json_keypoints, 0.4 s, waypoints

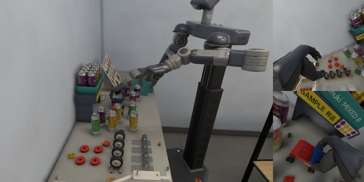R 564 -119 909, 0 1 -100, 95 -31 0, 57, tips 15 12 124, 24 84 125, 6 84 125, -11 43 56, -22 42 51. L 492 269 1194, 37 0 -93, -93 0 -37, 41, tips 15 -19 124, 24 -75 126, 7 -75 126, -10 -40 66, -21 -39 60. Base. Camera 804 1122 1568, -27 -87 -42, -96 26 6
{"right": {"points": [563.7, -120.2, 1029.0, 527.4, -107.3, 909.0, 600.9, -130.8, 909.1], "thumb": [14.7, 11.8, 124.4], "index": [24.4, 83.8, 125.3], "middle": [6.4, 84.2, 125.3], "ring": [-10.5, 42.6, 56.1], "little": [-22.0, 41.8, 51.1]}, "left": {"points": [447.2, 268.7, 1305.0, 463.4, 269.0, 1182.2, 520.4, 268.9, 1205.0], "thumb": [15.0, -18.5, 124.2], "index": [23.8, -75.1, 125.5], "middle": [6.5, -74.9, 125.7], "ring": [-9.7, -40.2, 65.7], "little": [-21.2, -38.7, 59.6]}, "base": [0.0, 0.0, 0.000]}

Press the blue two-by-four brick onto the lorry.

{"right": {"points": [563.5, -120.9, 1025.5, 534.1, -110.2, 905.5, 593.8, -129.4, 905.6], "thumb": [17.9, 51.7, 114.2], "index": [21.9, 62.3, 122.4], "middle": [6.2, 63.5, 120.3], "ring": [-10.8, 42.9, 55.8], "little": [-21.6, 41.7, 51.0]}, "left": {"points": [447.3, 268.7, 1304.9, 463.3, 269.0, 1182.0, 520.8, 269.0, 1205.1], "thumb": [15.1, -17.8, 124.3], "index": [23.8, -75.0, 125.5], "middle": [6.5, -74.8, 125.8], "ring": [-9.7, -40.3, 65.8], "little": [-20.9, -38.7, 59.5]}, "base": [0.0, -0.1, 0.000]}
